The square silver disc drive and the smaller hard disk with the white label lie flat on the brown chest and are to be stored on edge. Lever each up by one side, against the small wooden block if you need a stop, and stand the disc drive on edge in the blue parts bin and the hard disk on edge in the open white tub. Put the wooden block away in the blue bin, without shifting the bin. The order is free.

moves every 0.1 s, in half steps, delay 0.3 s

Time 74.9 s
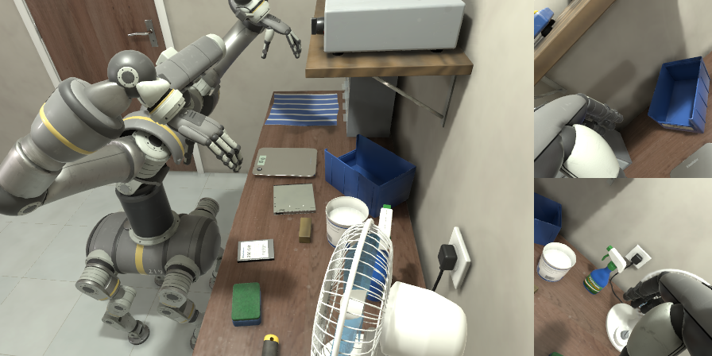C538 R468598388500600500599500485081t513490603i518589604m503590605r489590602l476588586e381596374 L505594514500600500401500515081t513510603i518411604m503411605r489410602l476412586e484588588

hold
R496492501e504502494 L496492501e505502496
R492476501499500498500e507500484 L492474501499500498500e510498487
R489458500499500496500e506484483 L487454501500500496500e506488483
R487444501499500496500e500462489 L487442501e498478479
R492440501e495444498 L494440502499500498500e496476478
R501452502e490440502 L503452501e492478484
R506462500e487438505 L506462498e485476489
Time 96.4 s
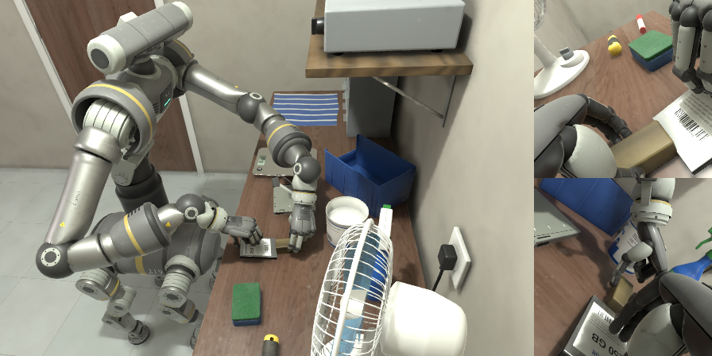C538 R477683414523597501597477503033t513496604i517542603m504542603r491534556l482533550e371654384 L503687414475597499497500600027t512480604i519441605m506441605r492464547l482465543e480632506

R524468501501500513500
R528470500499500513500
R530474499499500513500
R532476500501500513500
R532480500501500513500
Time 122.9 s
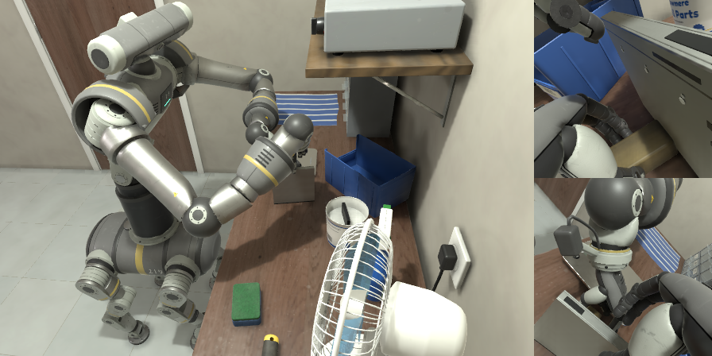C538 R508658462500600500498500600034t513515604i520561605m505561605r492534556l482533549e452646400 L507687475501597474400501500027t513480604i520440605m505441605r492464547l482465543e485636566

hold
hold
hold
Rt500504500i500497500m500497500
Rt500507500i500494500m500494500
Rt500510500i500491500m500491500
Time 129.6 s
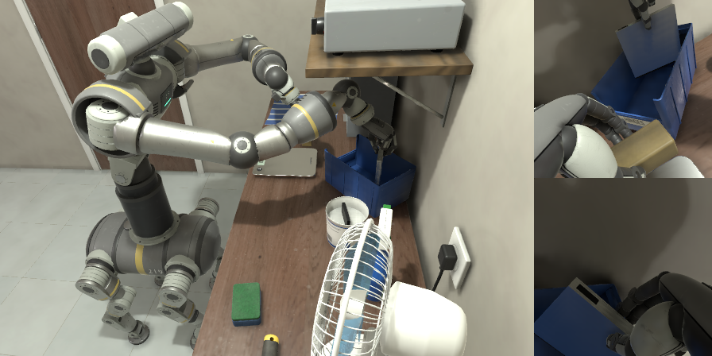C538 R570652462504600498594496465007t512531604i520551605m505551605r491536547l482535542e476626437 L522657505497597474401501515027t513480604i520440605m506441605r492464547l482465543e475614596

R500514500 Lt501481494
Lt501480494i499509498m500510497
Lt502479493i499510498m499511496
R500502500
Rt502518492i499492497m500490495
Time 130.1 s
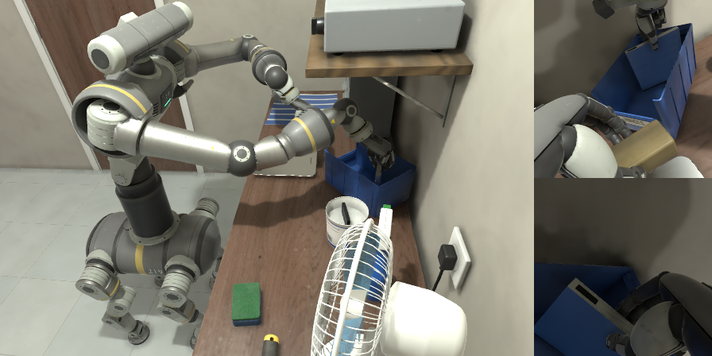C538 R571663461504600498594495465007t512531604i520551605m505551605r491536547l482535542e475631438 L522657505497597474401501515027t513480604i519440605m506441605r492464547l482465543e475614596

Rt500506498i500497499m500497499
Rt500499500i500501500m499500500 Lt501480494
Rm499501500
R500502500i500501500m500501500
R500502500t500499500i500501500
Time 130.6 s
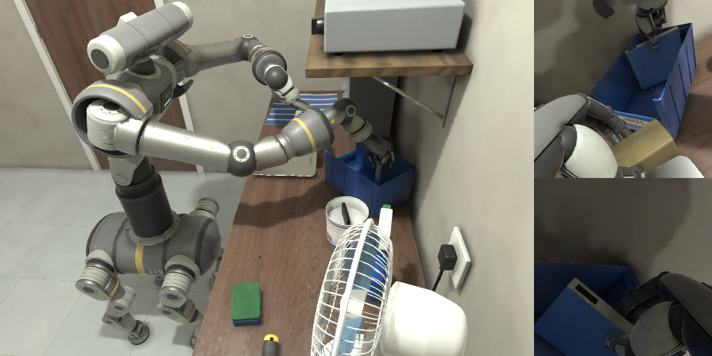C538 R570663461504600498594495465008t512530604i520551605m506551605r491536547l482535542e475632438 L522657505497597474401501515027t514479604i519440605m505441605r492464547l482465543e475614596

Rt500497500i500503500m500503500 Lt500481495i500510498
Rt500491500i500507500m500507500r500499502l500499502 Lt500482495i500509498m500510497
Rt500489500i500509500m500509500r500499503
Rt500492500i500506500m500506500r500498506l501498505 Lt501482495i499508498m500509497
Rr500500504l500500503 Lt501483495
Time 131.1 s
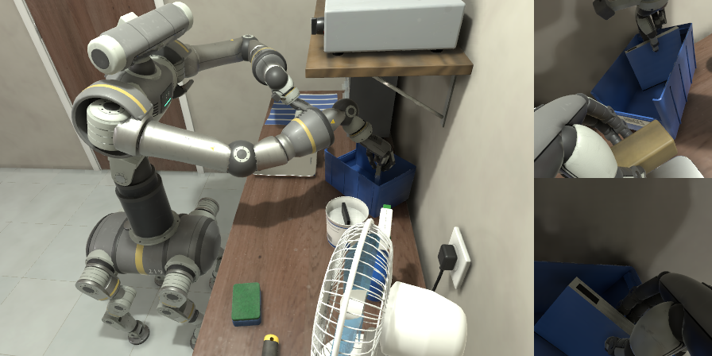C538 R570663461504600498594496465014t512527604i520554605m505554605r491536547l482535542e475632438 L522657505497597474401501515027t513480604i520440605m505441605r492464547l482465543e475614596

Rr500500502l500500502
Rr500500502l500500501
Rl500500501 Lt502481494i499509498m500510496
Rl500500501 Lt502480494m500511496
Rr500500502l500500501
Rl500500501 Lt502479494
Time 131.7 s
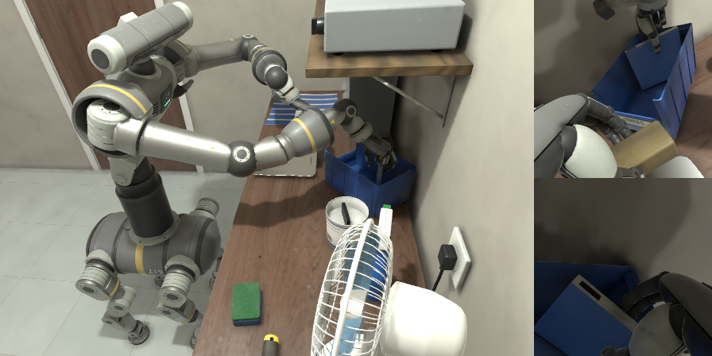C538 R570663461504600498594496465031t512518604i520561605m505561605r491534553l482534547e475632438 L522657505497597474401501515027t512480604i520440605m505441605r492464547l482465543e475614596

R500494500
R500468500l501500501e504480494
R496440495e507470484
R472432479500498500500 Lt502481494m499510497
R446448461501494502500 L501496497
R430474446501492502500l500499501 L515474488500502500500
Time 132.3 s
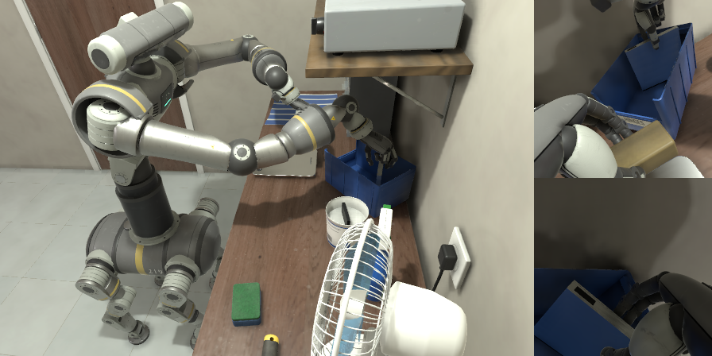C538 R570659461504600498594495465031t512518604i520561605m505561605r492534555l482534549e475630437 L523657505497597474401501515027t513480604i520440605m506441605r492464547l482465543e475614596

R421490440501492502500 L532452477500506500500
R416500438501492504500 L553456460500508500500
R418502437501492504500 L572470447500510500500
R418506437501492504500 L580486441500510500500e543490430
R416504438501492504500e437518419 L580494441500510500500e539492425
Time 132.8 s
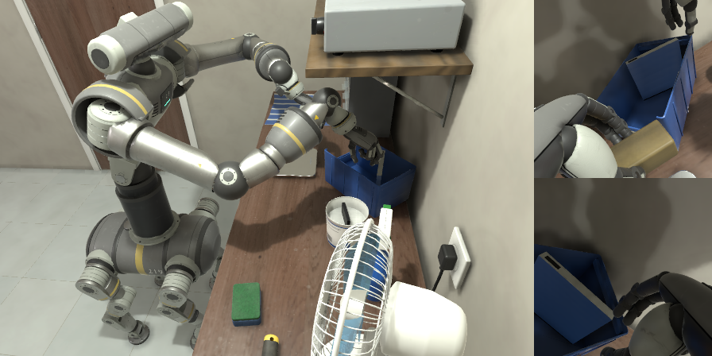C538 R554649449504600499595496471031t512518604i520561605m505561605r492534555l482533550e469634419 L527651502496597474402501517027t513480604i519440605m505441605r492464547l482465543e477612594

R416502438501492502500e431510422 L578498442500512500500e534498422
R416502438501492502500 L575498445499510498500e530500422
R417504440500490504500 L566502453499508498500
R419502441500490504500 L554502462500508500500
R425502445501492502500 L530500478
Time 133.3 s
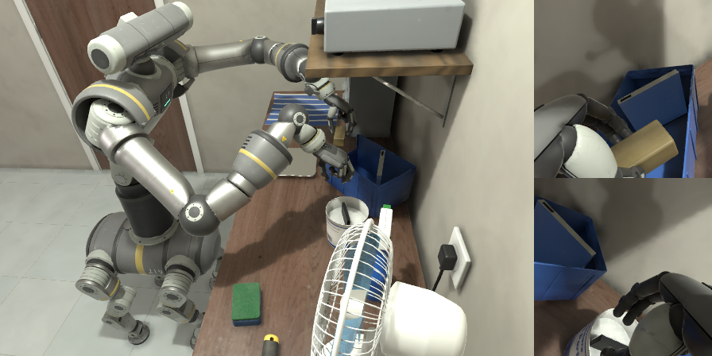C538 R532650433503600500597497478031t512518604i520561605m505561605r492534555l482533550e452640397 L548648486493596475404500527027t513480604i519440605m505441605r492464547l482465543e488610575

R437502454501494502500 L510500492
R462500474
hold
hold
R502500499
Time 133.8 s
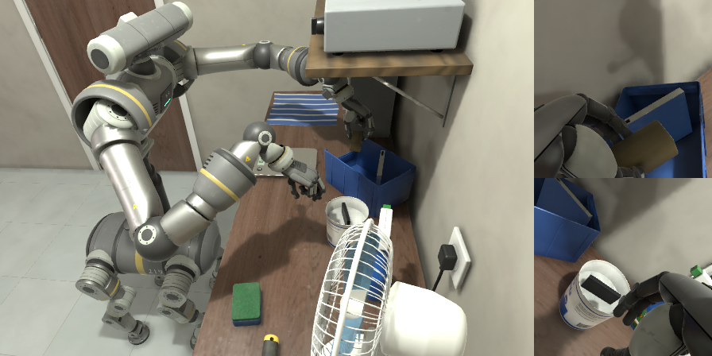C538 R513650419501600500599499485031t512518604i520561605m505561605r492534555l482533550e432640381 L557648479492596475405500532027t513480604i519440605m505441605r492464547l482465543e492610562

hold
hold
L501498502
hold
hold
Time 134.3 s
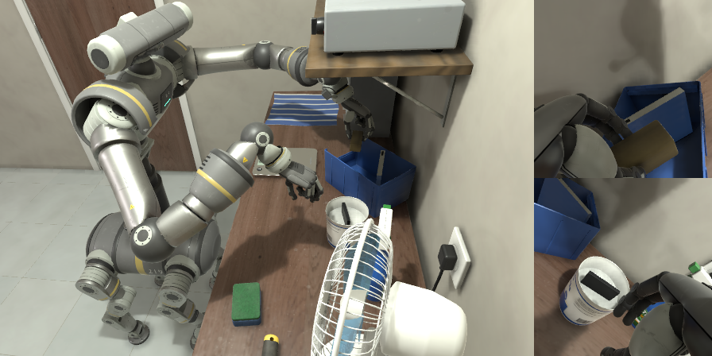C538 R512650418500600500599500485031t512518604i520561605m505561605r492534555l482533550e430640379 L557648479492596475405500531027t513480604i519440605m505441605r492464547l482465543e492610562

hold
hold
L502530499
L502562499
L501586497
L502592499e496540495
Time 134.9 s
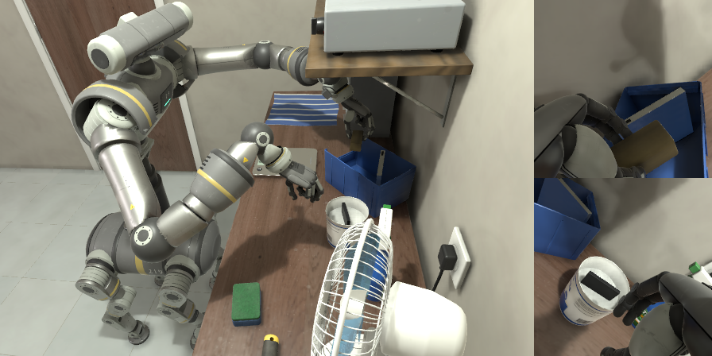C538 R512650418500600500599500485031t512518604i520561605m505561605r492534555l482533550e430640380 L557648480492596475405500531027t513480604i519440605m505441605r492464547l482465543e492610562

L500594500e495538493
L500588500
L499578498
L500566500
L500550500
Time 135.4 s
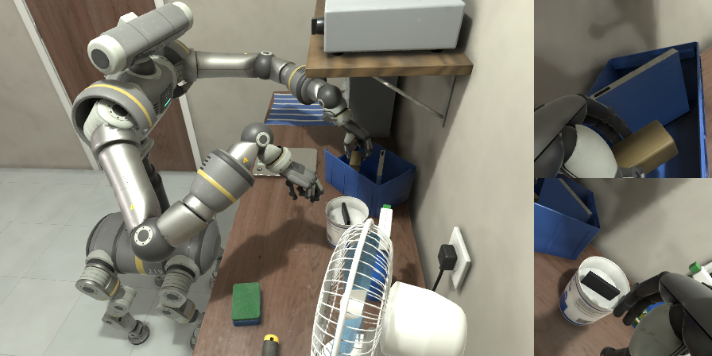C538 R512650418500600500599500485031t512518604i520561605m505561605r492534555l482533550e430640379 L558669479492596475405500531027t513480604i519440605m505441605r492464547l482465543e491620561

L500536500
L500518500
hold
L500500500
hold
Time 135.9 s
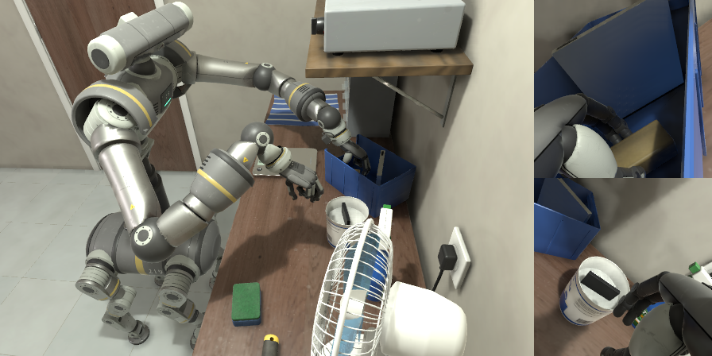C538 R512650418500600500599500485031t512518604i520561605m505561605r492534555l482533550e430640379 L558685479492596475405500531027t513480604i519440605m505441605r492464547l482465543e490629558

hold
hold
Lt500490498i500505499m500505498
Lt500501500i500501500m500501500
Li500499500m500499500
hold
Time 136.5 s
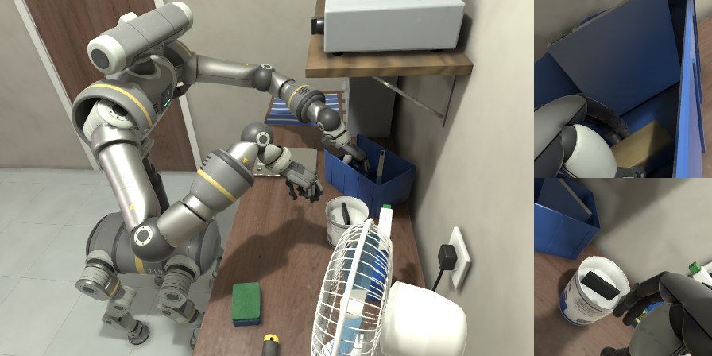C538 R512650418500600500599500485031t512518604i520561605m505561605r492534555l482533550e430640379 L558686479492596475405500531027t513480604i519440605m505441605r492464547l482465543e490629558

Lt500499500i500498500m500499500
Lt500501500m500499500
Lt500505500i500495500m500495500
Lt500507500i500495500m500494500r500502502l500501503
Lt500505500r500502505
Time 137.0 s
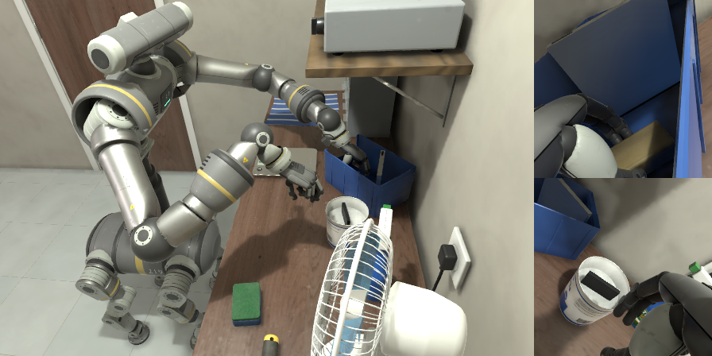C538 R512650418500600500599500485031t512518604i520561605m505561605r492534555l482533550e430640379 L558686479492596475405500531031t513482604i520439605m505439605r492464547l482465543e490629558

Lm500498500r500501504l501502503
Lr500500503l501501504
Lr500500502
Ll500500503
Lr500500502
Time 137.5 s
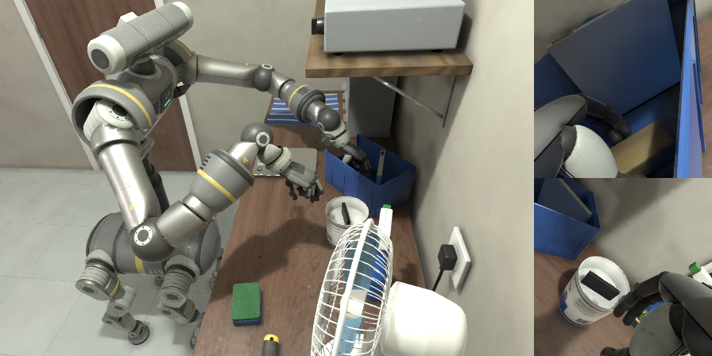C538 R512650418500600500599500485031t512518604i520561605m505561605r492534555l482533550e430640379 L558686479492596475405500531043t513488604i520433605m505433605r492466551l482466546e490629558

hold
Lr500500502
Lr500500502
hold
hold
hold
L500502500
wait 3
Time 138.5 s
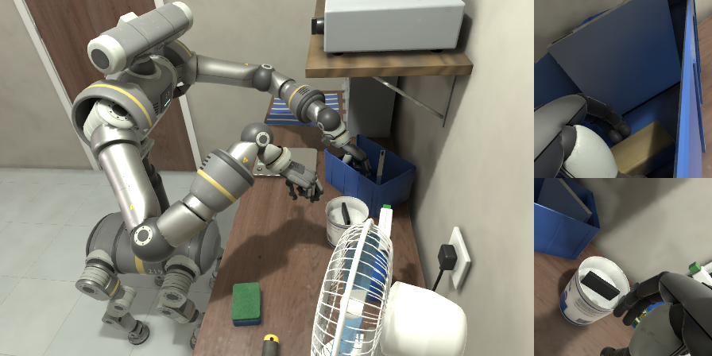C538 R512650418500600500599500485031t512518604i520561605m505561605r492534555l482533550e430640379 L558686479492596475405500531043t513488604i520433605m505433605r492466556l482467550e490629558

L500462500
L500424500e508458514
L500398500e508444516
L497394499e508446514
L500390500500500500500e507446512
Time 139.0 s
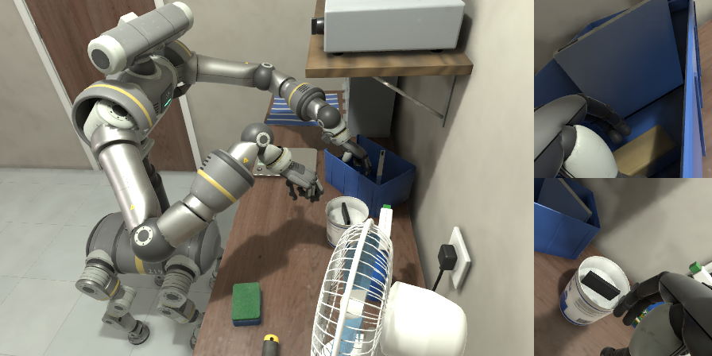C538 R512650418500600500599500485031t512518604i520561605m505561605r492534555l482533550e431640379 L558681479492596475405500531043t513488604i520433605m505433605r492466556l482467550e490628558

L494394500e504448511
L466410507e496456529
L432432513e490466547
L410458516e484480560
L400476517e482488558
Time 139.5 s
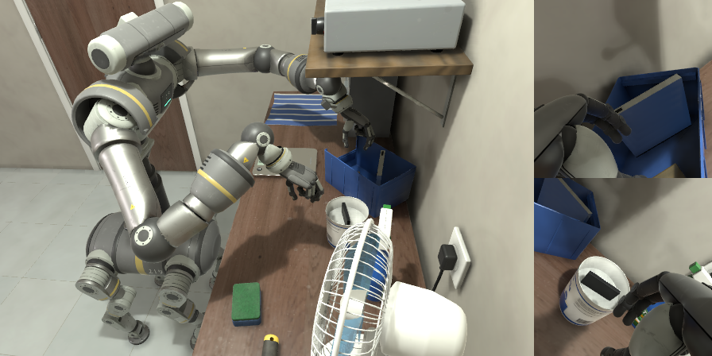C538 R512650418500600500599500485031t512518604i520561605m505561605r492534555l482533550e430640380 L556653479492596475405501531043t513488604i520433605m505433605r492466556l482467550e492614562

L401484517e481492550
L416486515e483492539
L450492509
L484500502
hold
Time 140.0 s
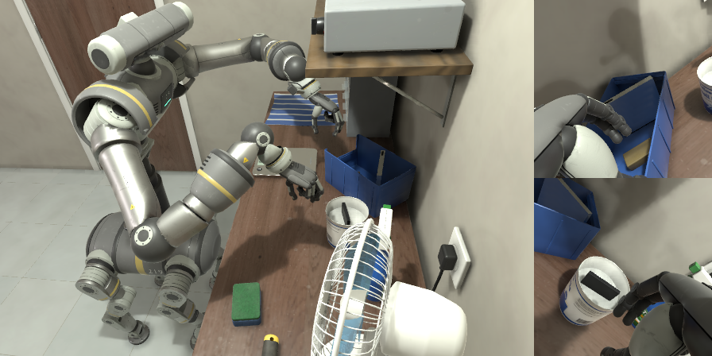C538 R512650418500600500599500485031t512518604i520561605m505561605r492534555l482533550e430640379 L532643484493597475405501531043t513488604i520433605m505433605r492466556l482467550e488608576

hold
hold
L500500500
hold
hold
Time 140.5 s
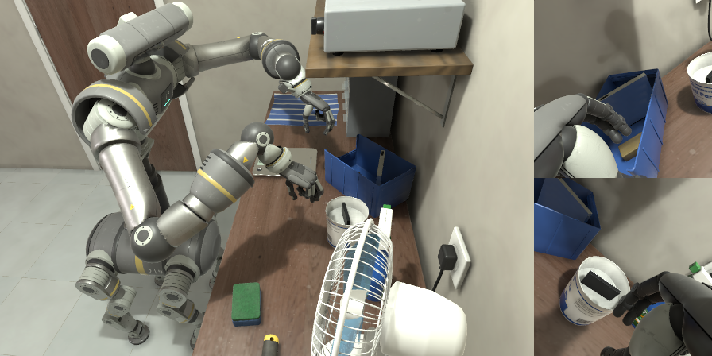C538 R512650419500600500599500485031t512518604i520561605m505561605r492534555l482533550e430640380 L528643484492596475405500531043t513488604i520433605m505433605r492466556l482467550e486607579

hold
hold
hold
hold
hold
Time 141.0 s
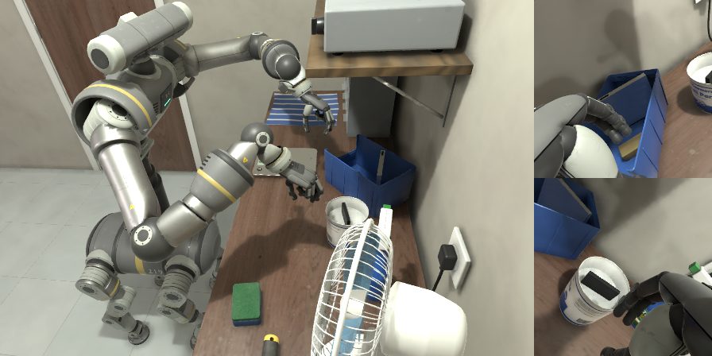C538 R512650418500600500599500485031t512518604i520561605m505561605r492534555l482533550e430640380 L528643484492596475405500531043t513488604i520433605m505433605r492466556l482467550e486607579

hold
hold
hold
hold
hold
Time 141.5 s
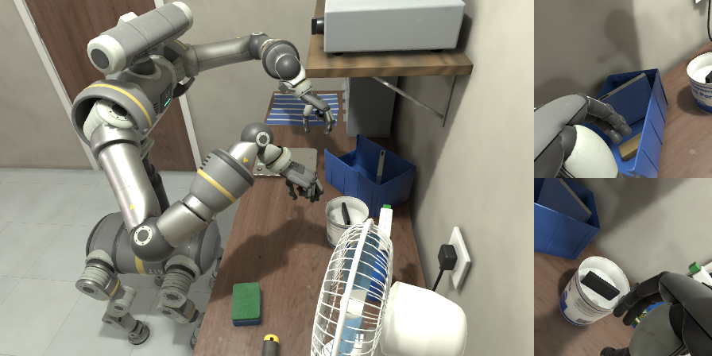C538 R512650418500600500599500485031t512518604i520561605m505561605r492534555l482533550e430640380 L528643484492596475405500531043t513488604i520433605m505433605r492466556l482467550e486607579

done
